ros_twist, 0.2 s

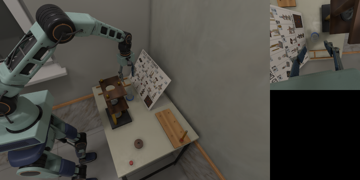R 557 260 247, -1 0 -100, -94 -35 1, 77. Base. Camera 472 -429 874, 12 66 -74, 97 -23 -4

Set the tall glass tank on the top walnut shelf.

twist: {linear: {x: 0.000, y: 0.000, z: -0.250}, angular: {x: 0.00, y: 0.00, z: 0.00}}
gripper: {position: 0.076}
cmd_vel: {linear: {x: 0.000, y: 0.000}, angular: {z: 0.00}}
